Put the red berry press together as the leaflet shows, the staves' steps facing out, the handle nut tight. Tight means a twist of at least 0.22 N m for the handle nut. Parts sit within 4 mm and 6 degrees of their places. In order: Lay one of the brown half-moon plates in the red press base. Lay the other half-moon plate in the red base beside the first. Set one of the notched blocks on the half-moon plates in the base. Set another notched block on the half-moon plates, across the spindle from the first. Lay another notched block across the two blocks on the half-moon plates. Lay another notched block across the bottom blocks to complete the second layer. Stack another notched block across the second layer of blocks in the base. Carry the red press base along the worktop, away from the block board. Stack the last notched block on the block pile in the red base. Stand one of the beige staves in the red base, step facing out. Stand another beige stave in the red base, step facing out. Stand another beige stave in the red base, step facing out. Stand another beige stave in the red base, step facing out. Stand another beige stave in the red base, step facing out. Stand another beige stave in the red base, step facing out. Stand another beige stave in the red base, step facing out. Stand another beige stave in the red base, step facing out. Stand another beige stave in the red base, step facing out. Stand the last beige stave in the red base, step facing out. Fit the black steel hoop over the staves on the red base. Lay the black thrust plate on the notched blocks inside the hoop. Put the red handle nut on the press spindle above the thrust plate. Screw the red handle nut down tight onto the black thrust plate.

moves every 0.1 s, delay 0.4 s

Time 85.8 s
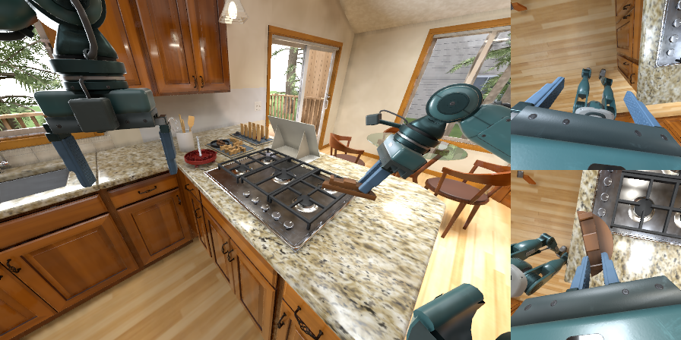C528 R563563335467593517545500589022e621546272 L445538307500600500595500530110e397494251

B547516502
B551518502
B555519503
B558520503
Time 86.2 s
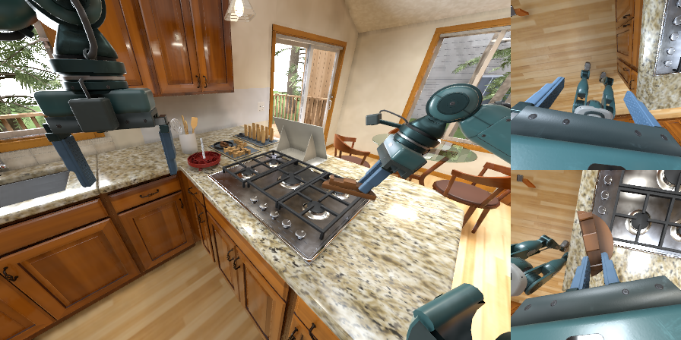C528 R563563335467593517545500589022e621546272 L445538307500600500595500530110e397495251

B560521503
B563522503
B565522503
B568523503
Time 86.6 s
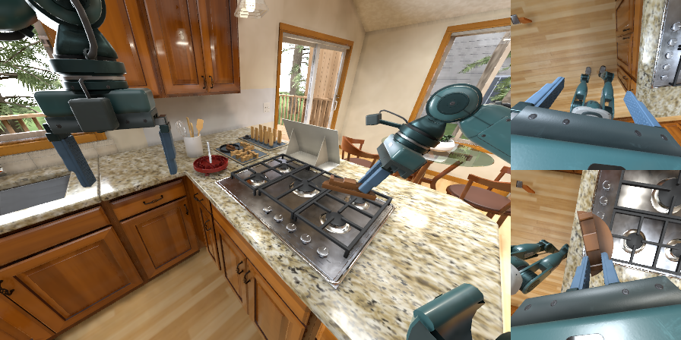C528 R563563335467593517545500589022e619546275 L445538307500600500595500530110e395495253

B569523503
B570524503
B571524503
B572525503
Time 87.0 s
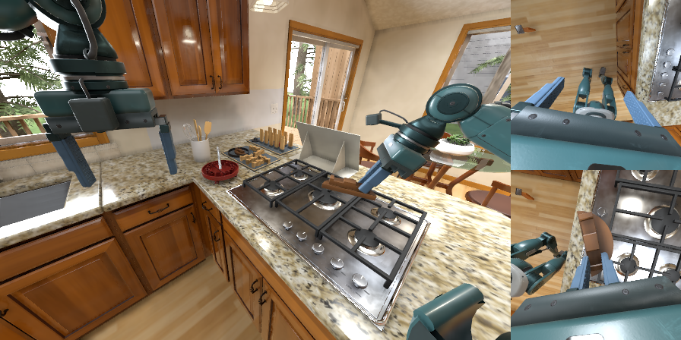C528 R563563335467593517545500589022e621546272 L445538307500600500595500530110e397495251

B572525503
B572525503
B571524504
B570524504
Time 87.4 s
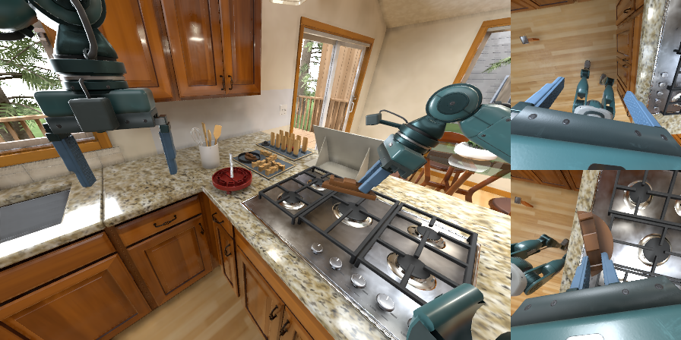C528 R563563335467593517545500589022e621546272 L445538307500600500595500530110e397495251

B569524503
B567523503
B564522503
B562521503
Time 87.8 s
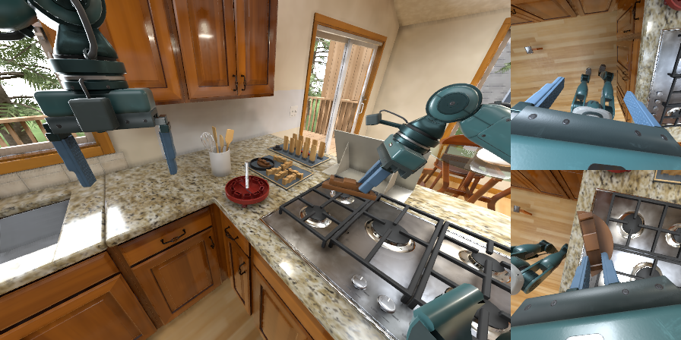C528 R563563335467593517545500589022e619546275 L445538307500600499595500530110e394495254

B560520502
B557519503
B553518503
B550517502
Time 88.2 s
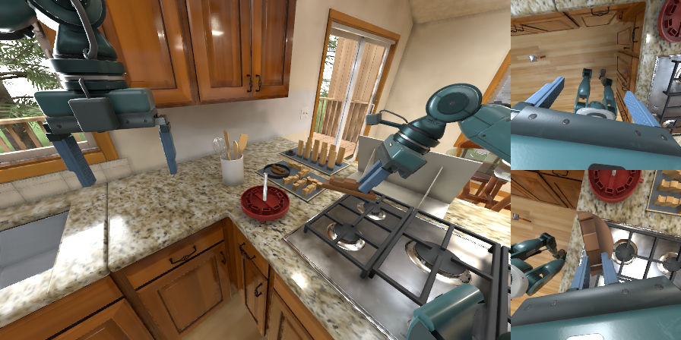C528 R563563335467593517545500589022e622546271 L445538307500600499595500530110e397494251

B545516502
B541514502
B537513502
B533511501
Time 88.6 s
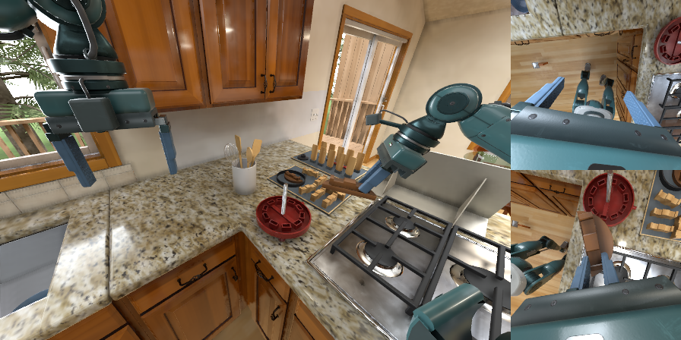C528 R563563335467593517545500589022e621546271 L445538307500600499595500530110e397494251

B528510501
B523508501
B519506501
B513504501
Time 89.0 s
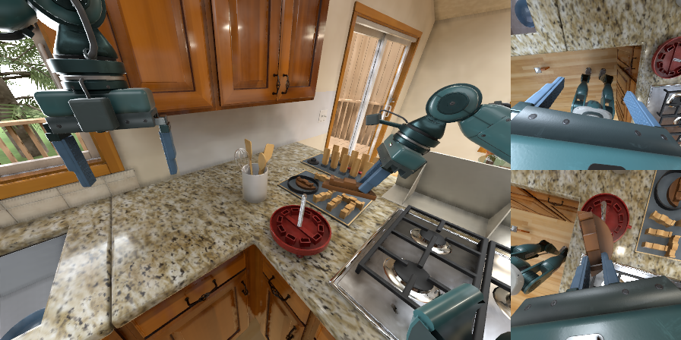C528 R563563335467593517545500589022e621546272 L445538307500600499595500530110e397495251

B508503500
hold
hold
hold
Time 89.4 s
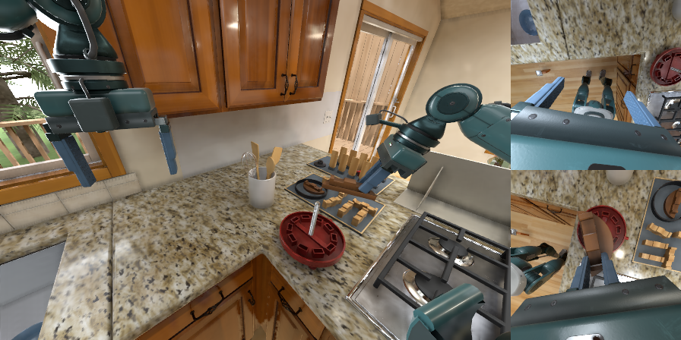C528 R563563335467593517545500589022e621546272 L445538307500600499595500530110e397495251

hold
hold
R500500501
R502501504
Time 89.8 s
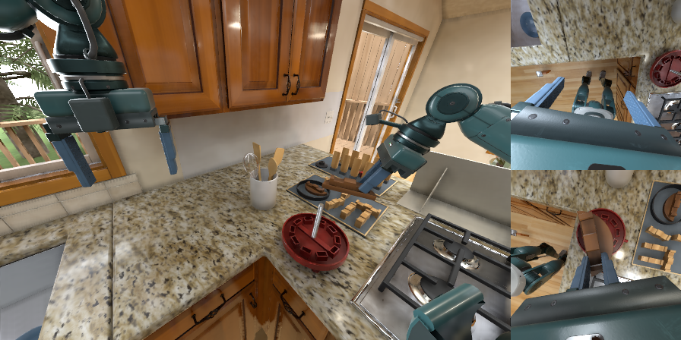C528 R563563335467593517545500589022e621546272 L445538307500600499595500530110e397495251

R504505509500502500500
R505519516500505500500
R506534521500509500500
R506548524500515500500
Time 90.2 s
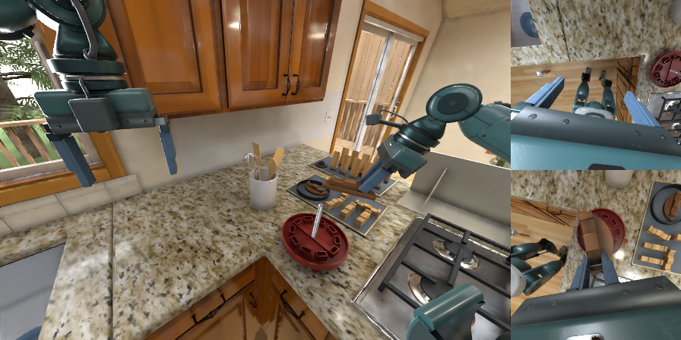C528 R563563335467593517545500589022e621546272 L445538307500600499595500530110e397495251

R505555524500519499500
R501560520501520499500
R495560514501520499500
R488556506500517500500
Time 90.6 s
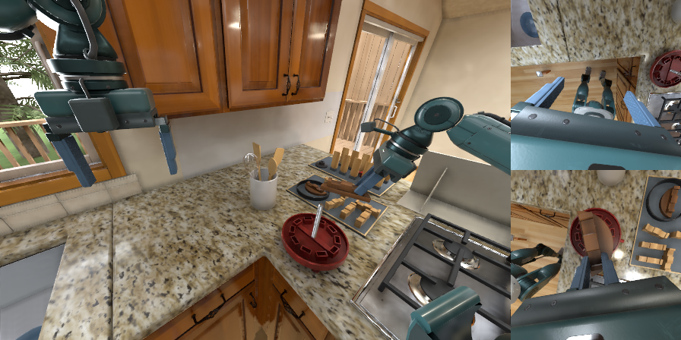C528 R565570342468593519551500586022e621546272 L445538307500600499595500530110e397495251

R483550498500514500500
R482537493500508500500
R484523491
R491510494
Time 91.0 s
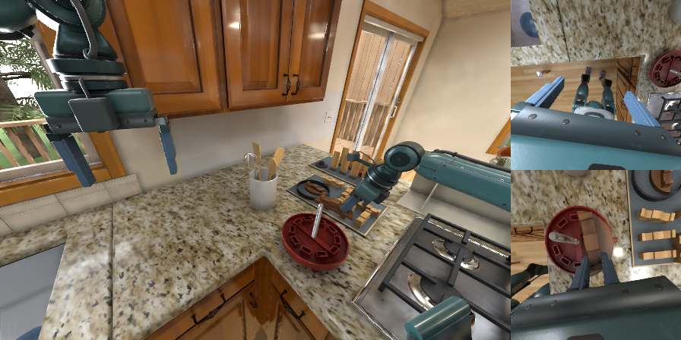C528 R565598350477593528575499566022e621547274 L445538307500600499595500530110e397495251

R497503497
R499500499500501500500
hold
hold
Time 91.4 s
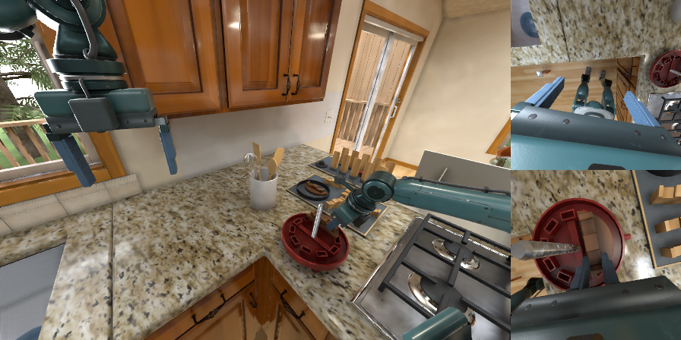C528 R559612348480593530581499558022e620546276 L445538307500600499595500530110e397495251

R497503498501499501500
R494507496
R495510497
R498510499
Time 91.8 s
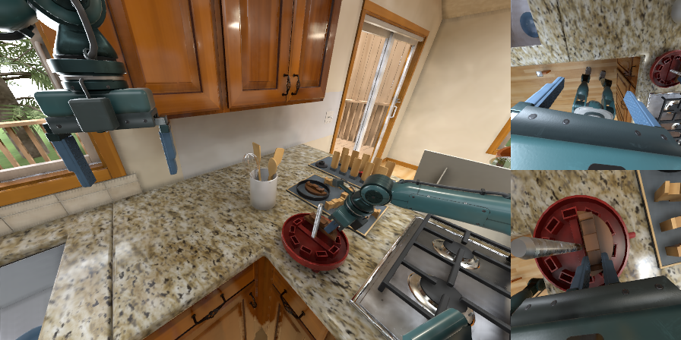C528 R558612347480593530582499558022e619546277 L445538307500600499595500530110e397495251

R500511500
R502514499
R501515500
R501514501
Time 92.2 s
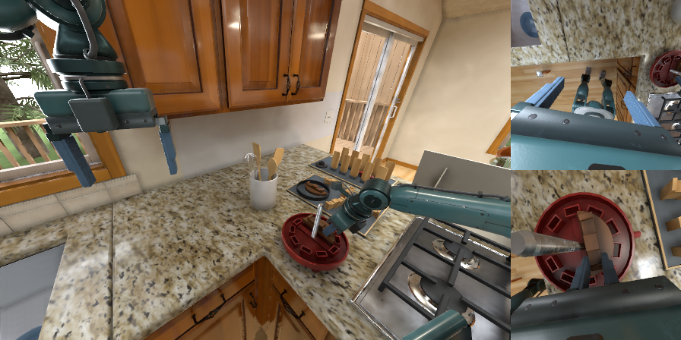C528 R556615346479593531581499558022e619547277 L445538307500600499595500530110e397495251

R501509502
hold
hold
hold
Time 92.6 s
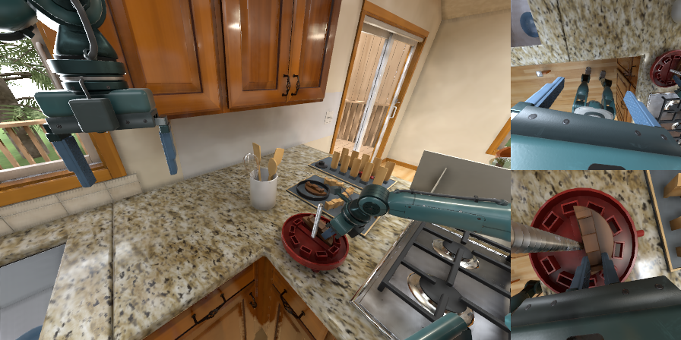C528 R556619346479592532581499559022e619547278 L445538307500600500595500530110e397495251

R501500501
R501494501
R501487501
R501484501
R500490500
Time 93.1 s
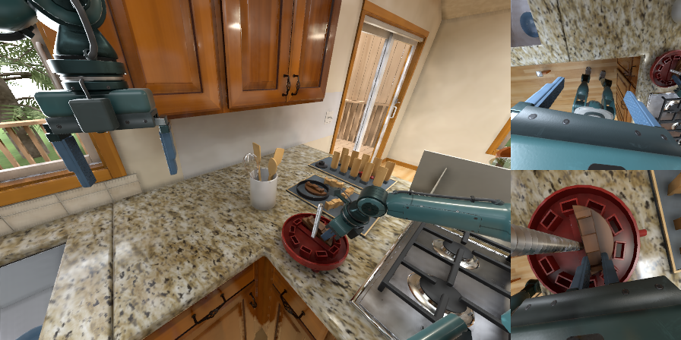C528 R556620346478593531581499559022e619547278 L445538307500600500595500530110e397495251

hold
hold
R501491500497500498500
R502484499494500496500
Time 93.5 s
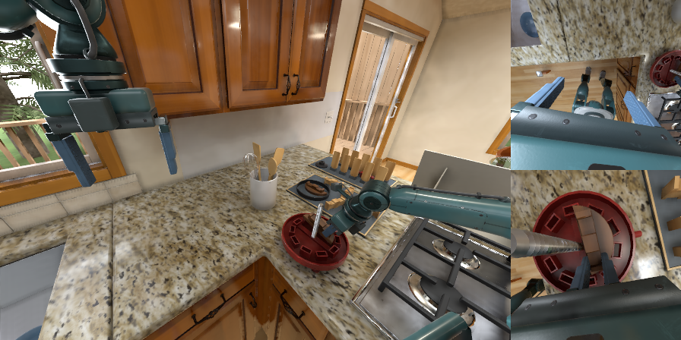C528 R556615346479593531581499558022e619547277 L445538307500600499595500530110e397495251

R502484500492499495500
R502492501491499494500
R502503502492500495500
R502512501494500496500
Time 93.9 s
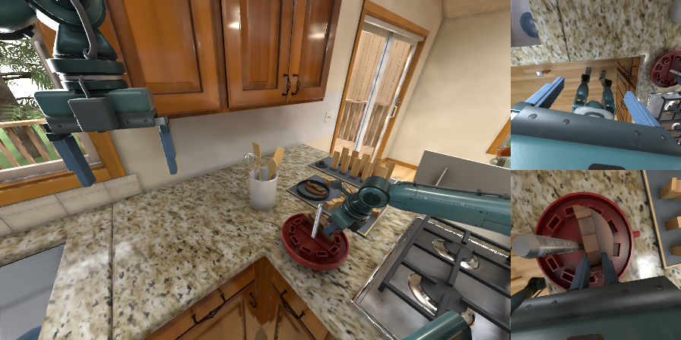C528 R557612346481594528581499558022e619546277 L445538307500600499595500530110e397495251

R502511500
hold
hold
hold
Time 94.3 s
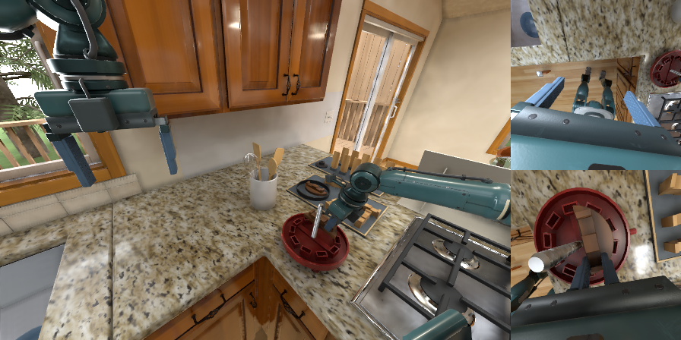C528 R557611346488598516581500559022e616544283 L445538307500600499595500530110e397494251

R496504498499500499500
R494508496e495496506
R496510497499501499500
R499509500
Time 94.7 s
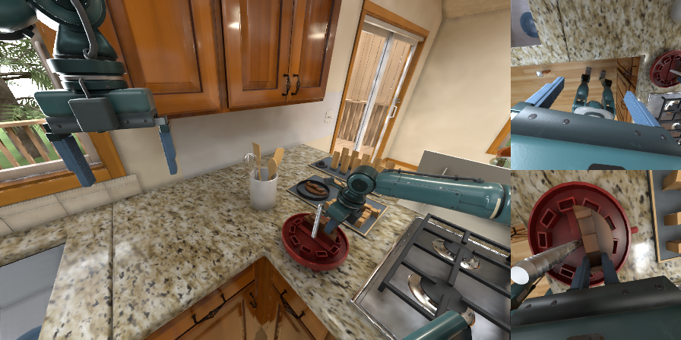C528 R558613347489598515581500559022e615544285 L445538307500600499595500530110e397495251

R501510501500500500500
R501510501
R501510500
R500509499
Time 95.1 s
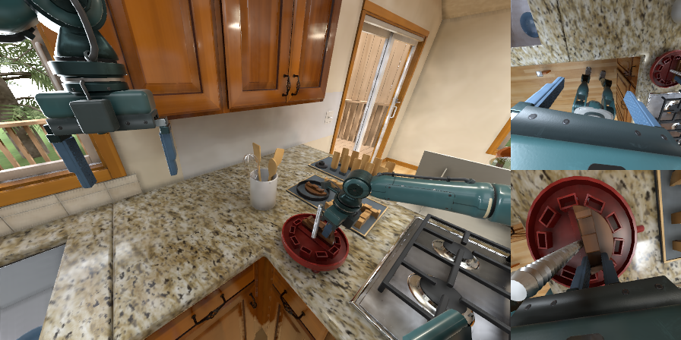C528 R556617346490599514581500558022e614544287 L445539307500600499595500530110e397495251

R500506499
hold
R500501500
hold
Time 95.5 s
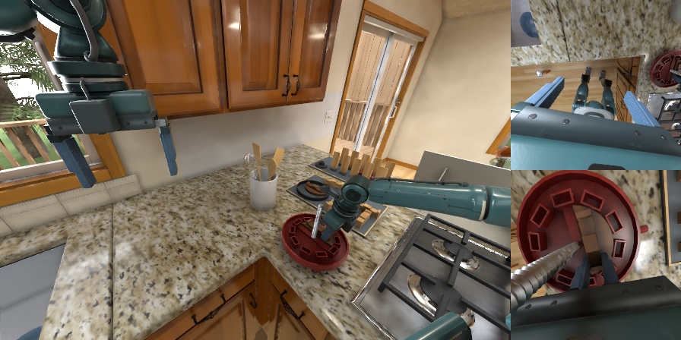C528 R556621346490599514581500559022e614544288 L445539307500600499595500530110e397495251

R500501500500500500510
R500501500500500499508
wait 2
R500499500
R500495500
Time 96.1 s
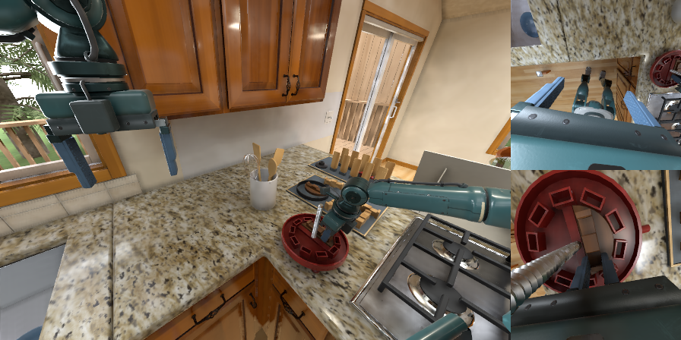C528 R556622346490598514581500559022e614545288 L445539307500600499595500530110e397495251

R500491500
R500489500
R500489500
R500493500
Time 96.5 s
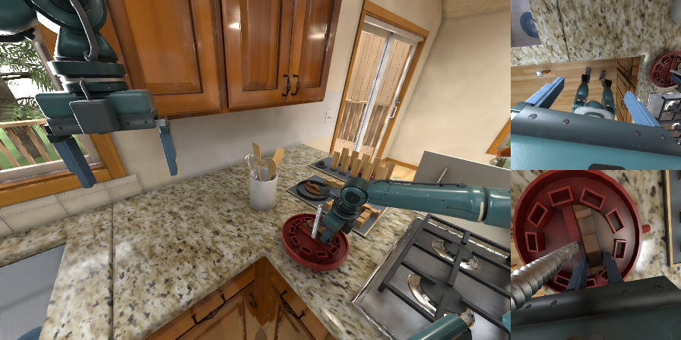C528 R556622346491599514581499559030e613545288 L445539307500600499595500530110e397495251

R500497500
hold
hold
hold
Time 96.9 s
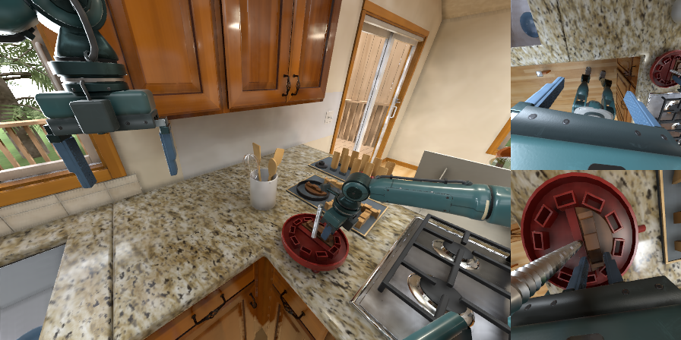C528 R556618346490599514581499559030e614544287 L445539307500600499595500530110e397495251

Re500501500 L500502500e501503500
Re500504499 L500505500e501507500
R500499500e501508498 L500509500e500510500
R500499500e501511498 L500512500e500512500
Re501513497 L500515500e500515500
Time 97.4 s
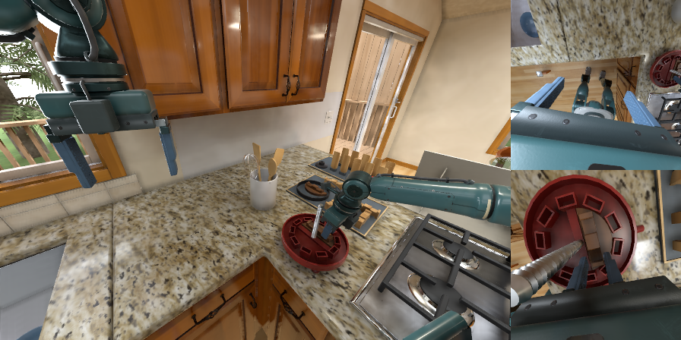C528 R556617346491599514581499559030e614544287 L445539307500600499595500530110e397495251

Re502516497 L500518500e500518500
Re502518497 L500519500e500520500
Re501518498 L500520500e500520500
Re501518498 L500520500e500520500
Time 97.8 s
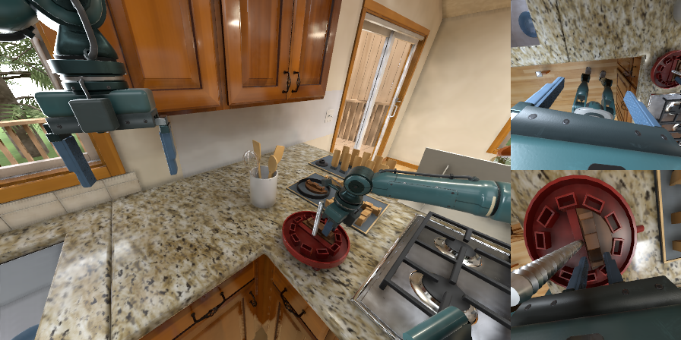C528 R556613346491599514581499559030e614543286 L445539307500600499595500530110e397495251

Re501517499 L500519500e500520500
Re500517499 L500519500e500520500
R500500500e500515499 L500517500e500517500
Re500512500 L500514500e500514500
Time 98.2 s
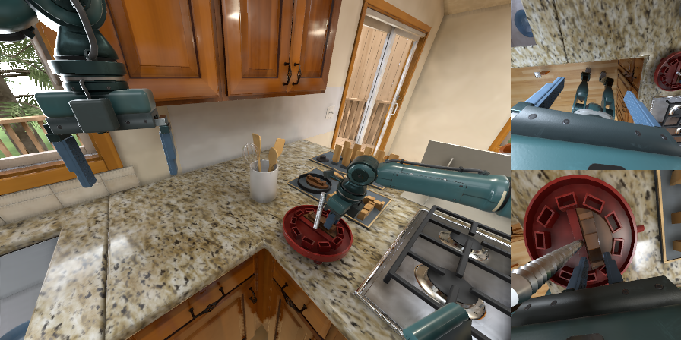C528 R556605346491599514581499559030e615542285 L445539307500600499595500530110e397495251

R500501500e500509500 L500511500e500511500
Re500506500 L500508500e500508500
hold
hold
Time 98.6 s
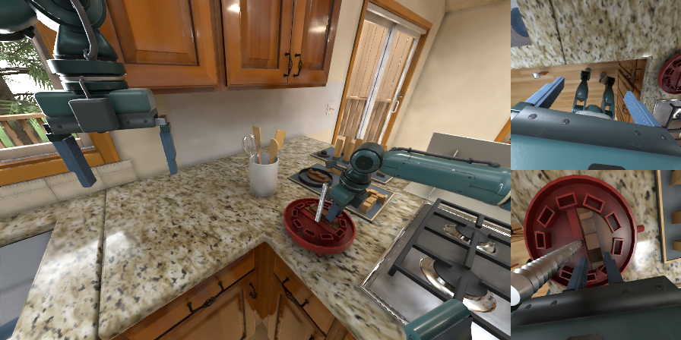C528 R556597346491599514581499558030e615541285 L445539307500600499595500530110e397495251

hold
hold
R507494501500500501500
R517488504501501501500
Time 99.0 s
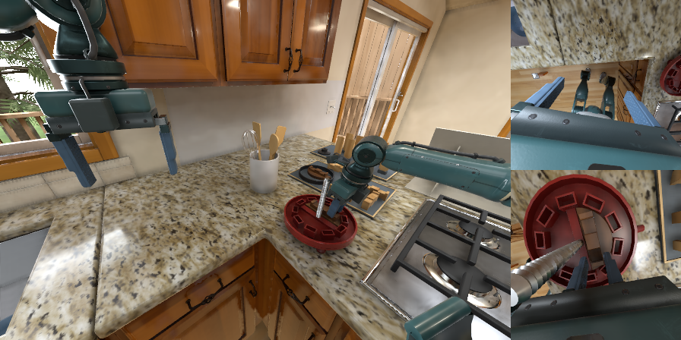C528 R556593346491599514581499558030e615540285 L445538307500600499595500530110e397495251

R532484508503503503500
R545484511506505504500
R554485513508508505500
R559487515510510506500
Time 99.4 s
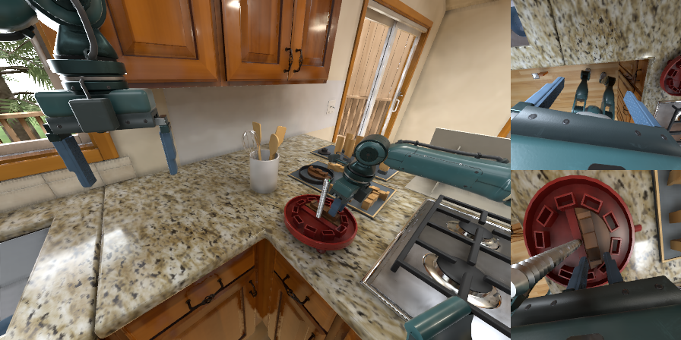C528 R558592346490598514581500558030e616541284 L445539307500600499595500530110e397495251

R560490516511510506500
R561491516511510505500e506516476
R561493516511510505500e504514481
R560495516510509504500e502511488
